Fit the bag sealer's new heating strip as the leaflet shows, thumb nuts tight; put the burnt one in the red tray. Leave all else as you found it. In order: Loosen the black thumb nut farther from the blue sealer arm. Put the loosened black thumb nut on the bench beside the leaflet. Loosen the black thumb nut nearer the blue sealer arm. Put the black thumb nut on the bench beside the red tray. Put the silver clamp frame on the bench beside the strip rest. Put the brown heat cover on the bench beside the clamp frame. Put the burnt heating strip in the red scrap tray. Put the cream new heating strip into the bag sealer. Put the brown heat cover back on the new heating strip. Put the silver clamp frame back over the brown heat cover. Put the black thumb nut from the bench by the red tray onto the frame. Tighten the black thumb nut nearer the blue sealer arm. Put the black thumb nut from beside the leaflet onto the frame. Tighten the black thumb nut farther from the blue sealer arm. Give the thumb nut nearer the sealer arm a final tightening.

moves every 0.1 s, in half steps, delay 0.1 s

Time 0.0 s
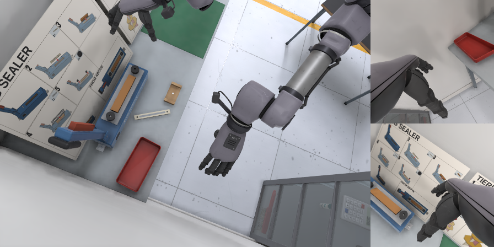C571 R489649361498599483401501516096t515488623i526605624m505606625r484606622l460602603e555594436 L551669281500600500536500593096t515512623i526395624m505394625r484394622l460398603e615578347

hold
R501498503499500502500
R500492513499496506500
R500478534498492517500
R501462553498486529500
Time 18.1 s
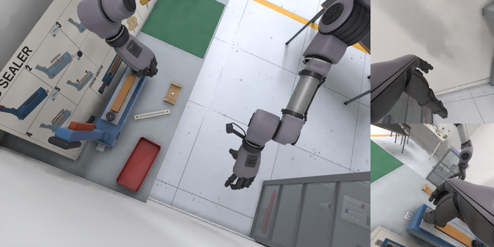C571 R495672347500600500593500463035t520524624i523574625m505573626r489540566l473538559e481596428 L575694271500600500510500600096t515512623i526395624m505394625r484394622l460398603e620603352

R496496461t494495500
R514498465t494500500
R528500474t496503500
R533500488t498504500
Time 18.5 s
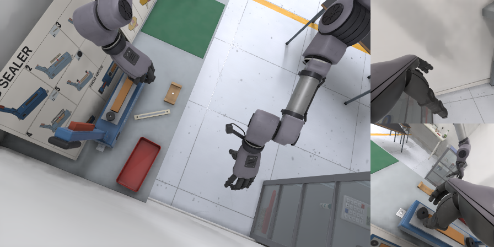C571 R494672340500600500593500463044t513514625i523574625m505573626r489540566l473538559e483599423 L575694270500600500510500600096t515512623i526395624m505394625r484394622l460398603e620603352

R535500503t500505500
R530500521t503506500
R521502532t505507500
R503502540t507505500
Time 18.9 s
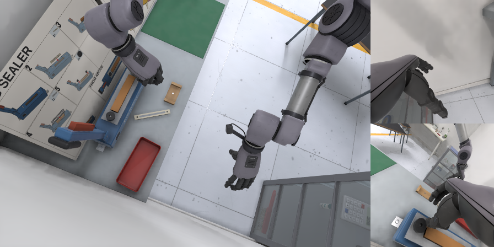C571 R500671340500600499593500464041t508518624i523574625m505573626r489540566l473538559e487602423 L575694270500600500510500600096t515512623i526395624m505394625r484394622l460398603e620603352

R485502537t507500500
R469500524t504497500
R464500508
R464500495t500491501
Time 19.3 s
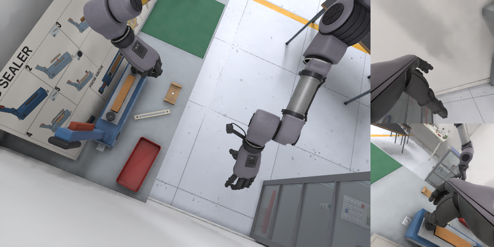C571 R499672347500600500593500463030t517529623i523574625m505573626r489540566l473538559e483597429 L575694270500600500510500600096t515512623i526395624m505394625r484394622l460398603e620603352

R469500481t497489501
R480500469t495489501
R494498460t493493501
R512498465t493498500
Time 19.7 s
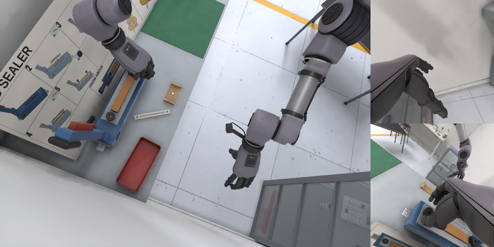C571 R493672345500600500593500463041t520517624i523574625m505573626r489540566l473538559e480596425 L575694271500600500510500600096t515512623i526395624m505394625r484394622l460398603e620603352

R526500477t496502500
R533500493t498504500
R535500503t500505500
R531500519t503508500
